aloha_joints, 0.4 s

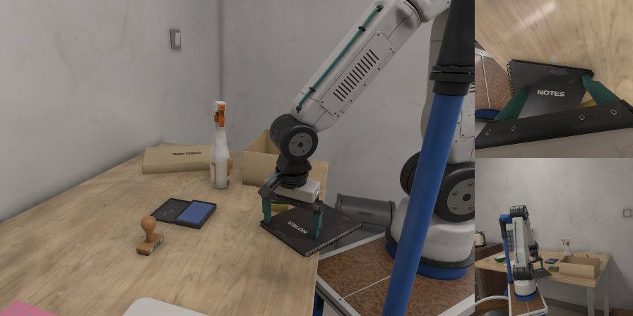R joints -67 2 142 -10 42 -46, 388 258 26, 8 -13 -99, 86 52 0, 108. Camera -82 641 402, 84 -43 -34, -45 -89 2
[-1.166, 0.033, 2.473, -0.182, 0.731, -0.807, 0.98]

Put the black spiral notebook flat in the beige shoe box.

[-1.183, 0.022, 2.519, -0.246, 0.697, -0.915, 0.98]
